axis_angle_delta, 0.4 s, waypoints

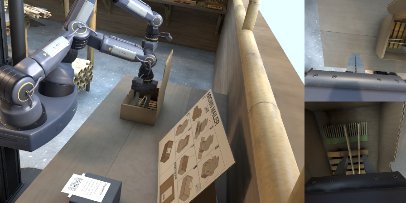R 461 186 31, 0 0 -100, -100 6 -1, 39. L 440 412 154, 1 0 -100, -6 -100 0, 1. Base. Camera 605 -1067 691, -7 89 -45, 98 15 13

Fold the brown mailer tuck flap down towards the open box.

right position: 0.0 0.0 1.5; rotation: 0.52 -0.81 0.27 0.1
left position: 0.0 0.0 0.0; rotation: -0.16 0.99 -0.03 0.2; gripper: 0.0
base: 0.0 0.0 0.0
